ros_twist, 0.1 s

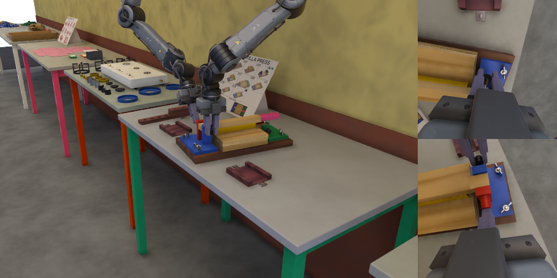R 195 160 918, 31 52 -80, 86 -51 0, 0. L 270 286 921, 1 0 -100, 86 -50 1, 19. Base. Camera 1292 1016 1407, -75 -54 -38, -59 81 0

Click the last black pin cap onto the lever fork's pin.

right_twist: {linear: {x: 0.000, y: 0.000, z: 0.000}, angular: {x: 0.00, y: 0.00, z: 0.00}}
right_gripper: {position: 0.000}
left_twist: {linear: {x: -0.014, y: -0.018, z: 0.002}, angular: {x: 0.00, y: 0.00, z: 0.00}}
left_gripper: {position: 0.000}
cmd_vel: {linear: {x: 0.000, y: 0.000}, angular: {z: 0.00}}
